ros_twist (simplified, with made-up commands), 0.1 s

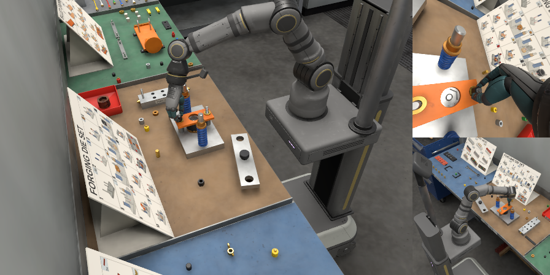R 526 -29 91, -14 -12 -98, 73 66 -18, 5, tips 12 26 104, 13 51 106, 5 37 56. Base. Camera 692 847 825, -20 -70 -69, -94 33 -5

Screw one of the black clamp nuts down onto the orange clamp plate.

twist: {linear: {x: -0.001, y: -0.008, z: -0.002}, angular: {x: 0.02, y: 0.00, z: -2.06}}
gripper: {position: 0.000}
thumb: {thumb_x: 0.000, thumb_y: 0.000, thumb_z: 0.000}
index: {index_x: 0.000, index_y: 0.000, index_z: 0.000}
middle: {middle_x: 0.001, middle_y: 0.001, middle_z: -0.014}
cmd_vel: {linear: {x: 0.000, y: 0.000}, angular: {z: 0.00}}
